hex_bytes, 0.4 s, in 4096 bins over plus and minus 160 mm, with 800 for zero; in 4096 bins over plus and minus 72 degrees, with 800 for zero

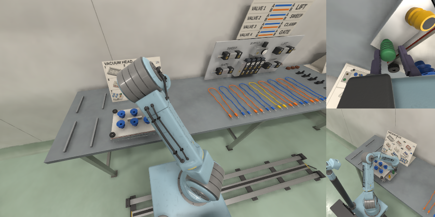R -7 553 510, 0 100 0, -48 0 -88, 36. Base. Camera 625, 0 75 66, 100 0 0

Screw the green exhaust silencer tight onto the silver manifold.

80A7E67088008008007F5800800800
